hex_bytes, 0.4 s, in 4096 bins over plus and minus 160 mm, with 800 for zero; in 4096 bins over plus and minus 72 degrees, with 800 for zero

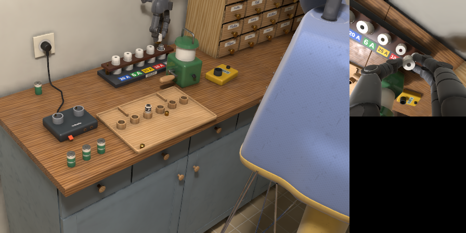R 7 820 1765, -1 100 -1, 33 1 94, 23, tips 0 -23 176, 15 22 178, -15 23 178. Camera 1817, 5 57 82, 100 -9 0

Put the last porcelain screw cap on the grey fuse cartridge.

7899188C38047FE6E9F20800800800800800800800800800
